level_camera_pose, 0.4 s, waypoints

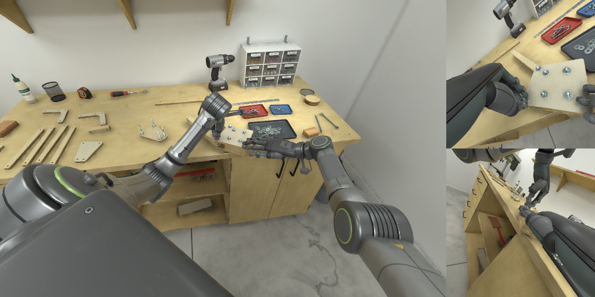R 174 634 565, -33 92 20, -80 -39 46, 27, tips 66 123 89, 30 164 123, 5 172 131, -20 166 123, -47 145 104. L -28 561 661, 0 100 0, 22 0 -97, 3, tips 18 -44 148, 29 -64 150, 8 -66 149, -11 -48 71, -25 -47 64. Camera 1545, 0 70 72, 100 0 0
R544659391467592520420461546027t500500500i500500500m500500500r500500500l500500500 L493640415500600500522500403003t500500500i500500500m500500500r500500500l500500500

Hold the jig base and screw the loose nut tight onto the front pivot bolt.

R544660391469593518420464547013i500501499m500491507 L493641415500600500456500410000t501488496i498508497m499506498r499498496l500499497
